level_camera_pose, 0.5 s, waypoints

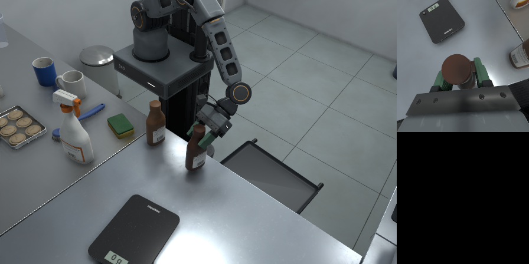R 53 725 707, -62 60 -51, -63 1 78, 44. Camera 867, 5 70 71, 100 -8 0
R513681427438560449437501578044

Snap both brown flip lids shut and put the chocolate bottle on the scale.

R495671398459559431414502552034
